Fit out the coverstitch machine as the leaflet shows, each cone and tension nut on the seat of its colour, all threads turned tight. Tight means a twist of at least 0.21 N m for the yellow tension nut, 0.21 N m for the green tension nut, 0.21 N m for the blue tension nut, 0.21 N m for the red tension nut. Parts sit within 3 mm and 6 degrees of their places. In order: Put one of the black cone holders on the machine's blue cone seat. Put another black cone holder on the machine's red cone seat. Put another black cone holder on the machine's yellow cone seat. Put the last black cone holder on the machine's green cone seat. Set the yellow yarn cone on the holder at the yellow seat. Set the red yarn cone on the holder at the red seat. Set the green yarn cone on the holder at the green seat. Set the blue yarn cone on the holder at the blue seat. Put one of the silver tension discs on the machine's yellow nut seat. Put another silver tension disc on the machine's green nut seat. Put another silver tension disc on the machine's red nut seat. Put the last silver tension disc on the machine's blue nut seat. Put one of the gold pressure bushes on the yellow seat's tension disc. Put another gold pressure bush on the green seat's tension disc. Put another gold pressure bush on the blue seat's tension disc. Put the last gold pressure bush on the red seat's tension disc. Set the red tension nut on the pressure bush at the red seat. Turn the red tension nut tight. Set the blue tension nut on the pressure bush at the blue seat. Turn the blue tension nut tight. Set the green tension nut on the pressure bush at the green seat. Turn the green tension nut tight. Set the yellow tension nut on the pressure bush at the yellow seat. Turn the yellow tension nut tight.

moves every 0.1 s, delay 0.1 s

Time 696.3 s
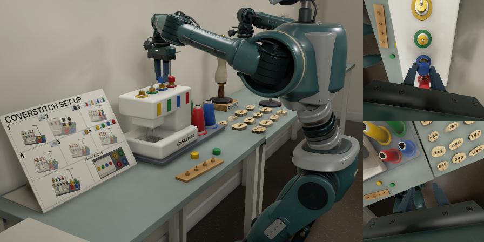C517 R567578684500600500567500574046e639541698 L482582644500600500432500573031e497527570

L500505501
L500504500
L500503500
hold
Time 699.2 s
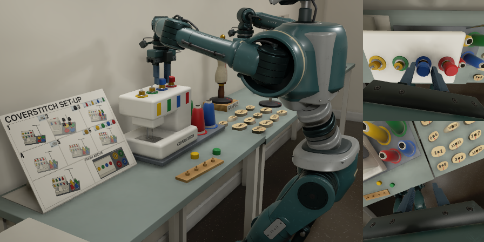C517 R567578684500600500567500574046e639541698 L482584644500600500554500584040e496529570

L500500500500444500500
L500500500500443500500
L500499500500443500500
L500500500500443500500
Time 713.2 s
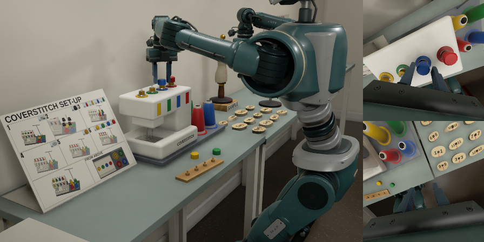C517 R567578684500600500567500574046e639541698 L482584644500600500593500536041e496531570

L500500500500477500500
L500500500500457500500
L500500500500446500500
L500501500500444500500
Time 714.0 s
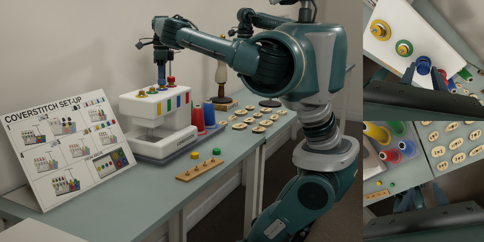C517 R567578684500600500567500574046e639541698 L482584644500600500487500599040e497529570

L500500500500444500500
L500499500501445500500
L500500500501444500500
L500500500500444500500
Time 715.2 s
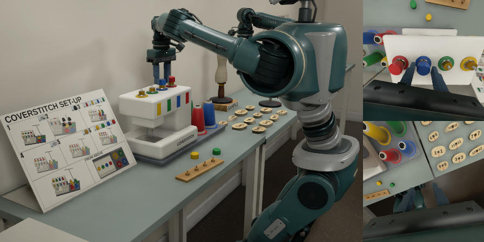C517 R567578684500600500567500574046e639541698 L483584644500600500447500415040e499523571

L499500499501444500500
L499500500500443500500
L500500500500443500500e506491503
L500500500500444500500
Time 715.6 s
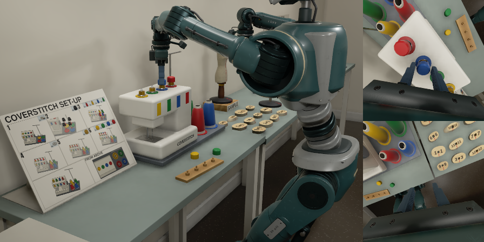C517 R567578684500600500567500574046e639541698 L482584644500600500525500403040e500521571

L500499500500443500500
L500500500500443500500
L500500500500444500500
L500500500500448500500
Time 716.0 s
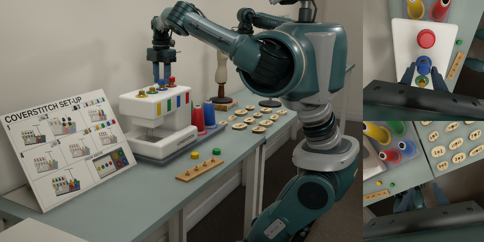C517 R567578684500600500567500574046e639541698 L483584644500600500588500452040e502518572

L500500500500467500500
L500500500500487500500
hold
L500500500500500500460
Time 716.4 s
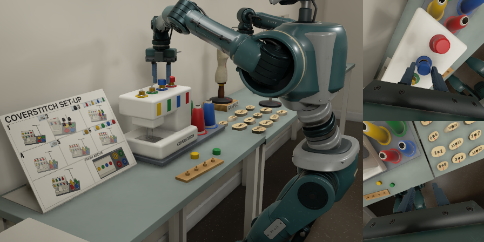C517 R567578684500600500567500574046e639541698 L482584644500600500598500480040e503517572

hold
hold
hold
L499500500500504500500
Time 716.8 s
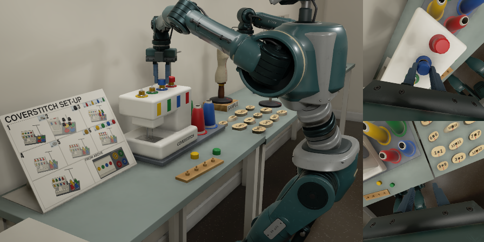C517 R567578684500600500567500574046e639541698 L483584644500600500598500480031e503517572

L499500500500522500500
L499500500500542500500
L500500500500552500500
L500500500500554500500
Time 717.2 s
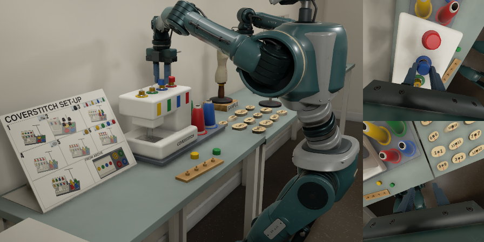C517 R567578684500600500567500574046e639541698 L483584644500600500577500436031e501519572

L500500500500555500500
L500500500500555500500
L500500500500554500500
L500500500500554500500
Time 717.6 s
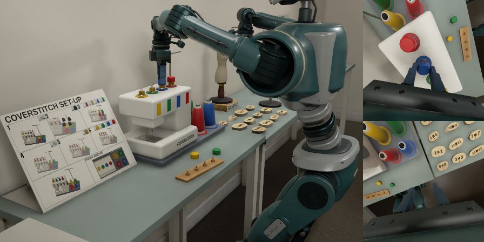C517 R567578684500600500567500574046e639541698 L482584644500600500508500400031e500522571

L500500500499555500500
L500500500499554500500e500502500
L500500500499554500500
L500500500499554500500
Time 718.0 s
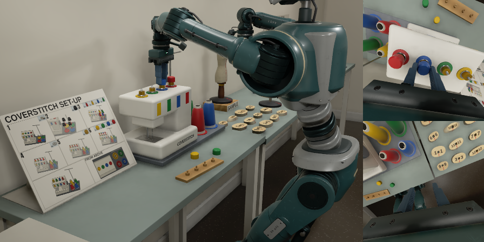C517 R567578684500600500567500574046e639541698 L482584644500600501435500424031e499523570

L500500500499554500500
L500500500499555500500
L500500500500554500500
L500500500500554500500
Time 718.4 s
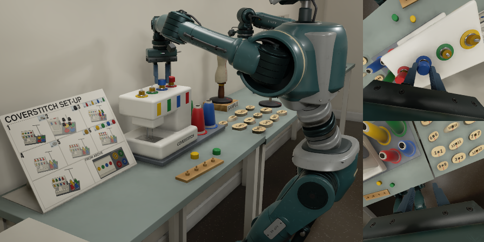C517 R567578684500600500567500574046e639541698 L482584644500600500400500493031e498526570

L500500500500554501500
L500500500500554500500
L500500500500554500500
L500500500500555500500e500500500
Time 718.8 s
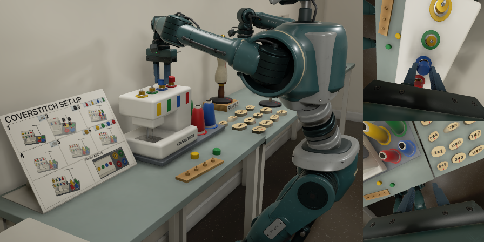C517 R567578684500600500567500574046e639541698 L483584644500600500424500565031e497528570

L500500500500555500500
L500500500500555500500
L500500500500554500500
L500500500500553500500
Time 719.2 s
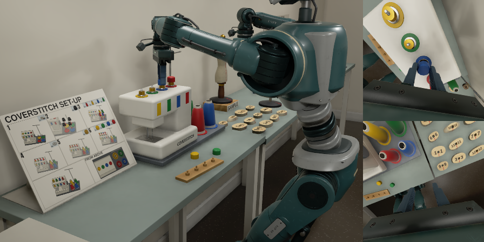C517 R567578684500600500567500574046e639541698 L483584644500600500484500599031e497528570

L500500500500554500500
L500500501500555500500
L500500501500554500500
L500500501500551500500
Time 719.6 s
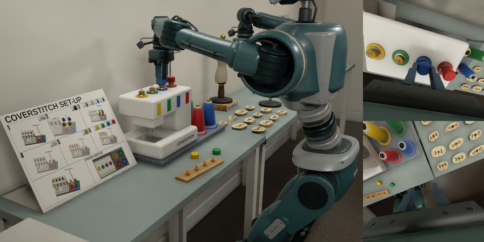C517 R567578684500600500567500574046e639541698 L482584644500600500565500576031e496531570

L500500501500533501500
L500500501500514501500
hold
hold
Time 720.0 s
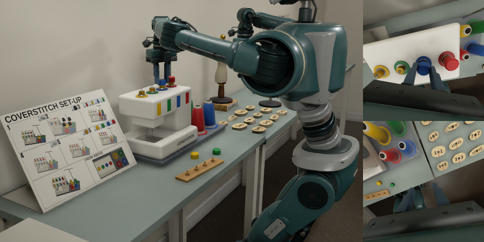C517 R567578684500600500567500574046e639541698 L482584644500600500584500554031e496531570

L501500500500501500515
hold
hold
L499500500
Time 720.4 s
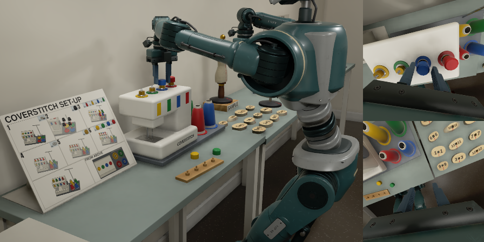C517 R567578684500600500567500574046e639541698 L483584644500600500585500553046e496531570

L499499500
L500497500
L500493500
L500487500
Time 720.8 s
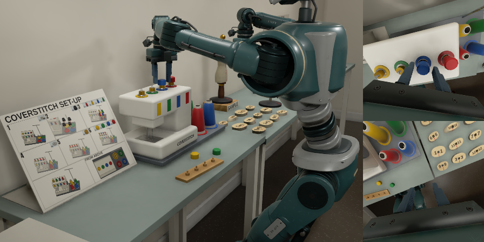C517 R567578684500600500567500574046e639541698 L482583644500600500585500553046e496530570

L500483500
L500485500
L500490500
hold
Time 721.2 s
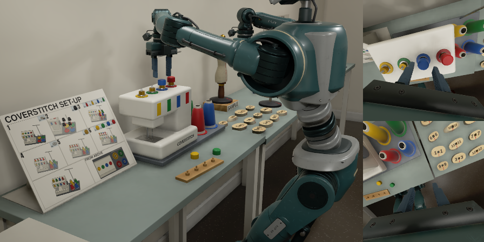C517 R567578684500600500567500574046e639541698 L482577644500600500585500553046e497528570

hold
hold
L506498498500499500500
L514495495500497500500
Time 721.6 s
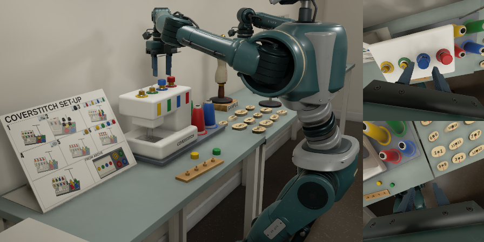C517 R567578684500600500567500574046e639541698 L483576644500600500584500554046e497527570

L526494491500494500500e495488487
L536497487500492500500
L543507484499490500500
L545519484499489499500
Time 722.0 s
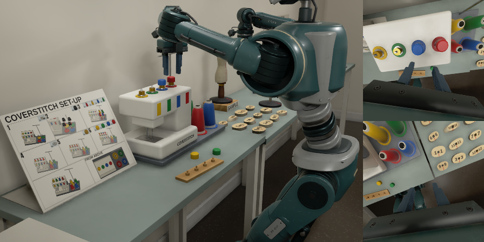C517 R567578684500600500567500574046e639541698 L497575639499600500578500562046e494523564

L540531486499489499500
L535540488500490499500
L531544489500492499500
L530544489500492500500
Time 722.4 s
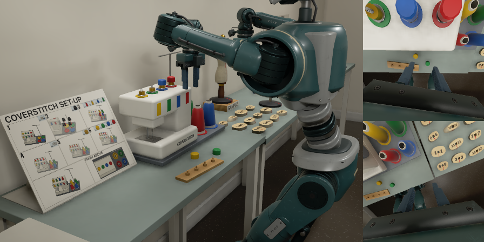C517 R567578684500600500567500574046e639541698 L511588634500600500569500572046e492526562

L530544489500492500500
L530545490500492500500
L529546490500492500500e503517511
L527546491500492500500e505517513
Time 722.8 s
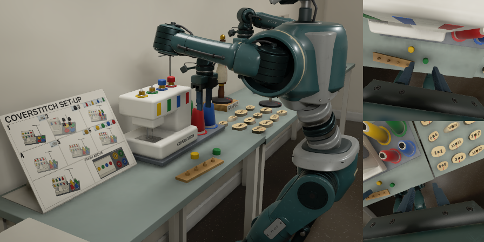C517 R567578684500600500567500574046e639541698 L525609630499600500560500580046e492535565

L523549491500493499500
L518550494500495499500
L512548496
L507543498
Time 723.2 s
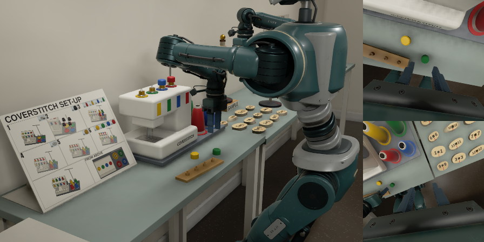C517 R567578684500600500567500574046e639541698 L534630627500600500553500585046e494546570

L503533499
L501521499
L500509500
hold
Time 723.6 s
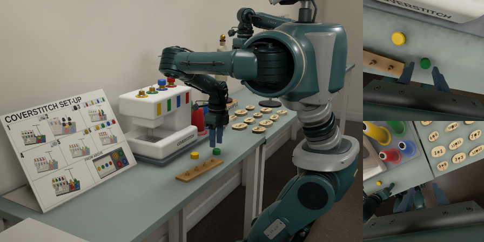C517 R567578684500600500567500574046e639541698 L535640626500600500553500585046e495552571

L500500500
hold
L500500500500500500495
L500503501
L501507502
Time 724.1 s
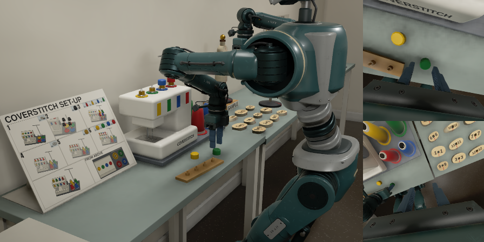C517 R567578684500600500567500574046e639541698 L535641627500600500553500585041e495552571

L502514503
L502518503
L501516501
L500510500
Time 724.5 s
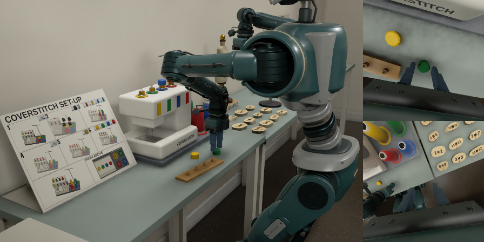C517 R567578684500600500567500574046e639541698 L535647628500600500553500585041e497556573

L500505500
hold
hold
L500500500500500500460
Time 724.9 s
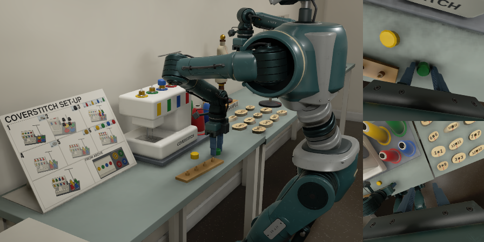C517 R567578684500600500567500574046e639541698 L535649628500600500553500585041e497557573

hold
hold
hold
hold
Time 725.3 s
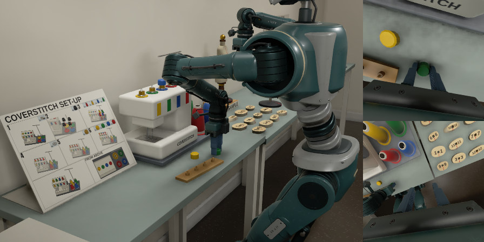C517 R567578684500600500567500574046e639541698 L535649628500600500553500585031e497557573

hold
L500494500
L500485500
L500472500
L500461500
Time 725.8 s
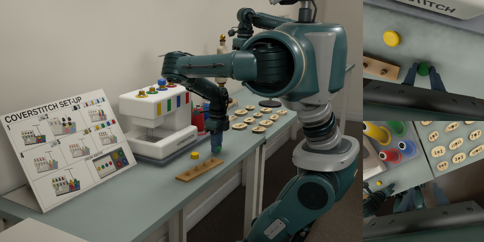C517 R567578684500600500567500574046e639541698 L535642628500600500553500585031e496553572

L497453500
L494448500
L489448500
L485450501500498500500e495470488
